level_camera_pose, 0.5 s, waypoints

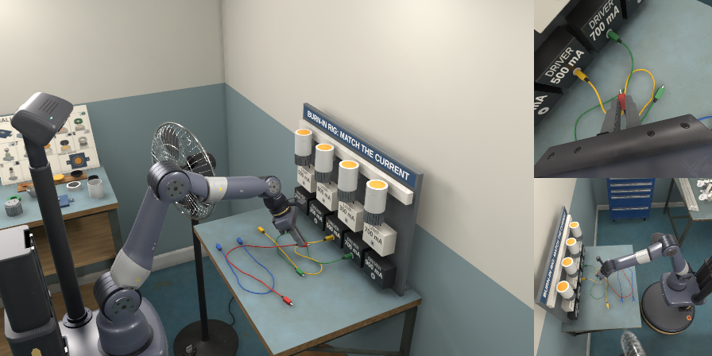R 105 947 1328, 49 86 -9, -17 -1 -98, 12. Base. Camera 1901, 0 47 88, 100 1 0
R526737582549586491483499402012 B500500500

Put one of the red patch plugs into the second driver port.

R527740609555582518531500405000
